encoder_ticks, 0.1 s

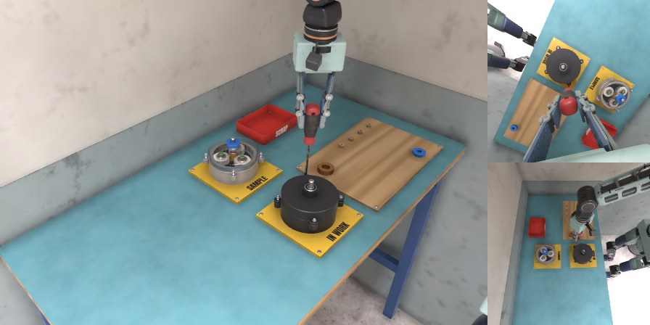R joints -8 26 -5 91 2 63 -132, 545 38 1094, 1 0 -100, 71 70 0, 31. Torso joints 417. Base. Camera 83 720 1583, 56 -57 -60, -72 -70 -1
1961,2341,1996,3085,2072,2764,549,31,417,0,0,2048

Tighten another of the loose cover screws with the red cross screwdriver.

1922,2348,1944,3080,2100,2766,824,0,417,0,0,2048
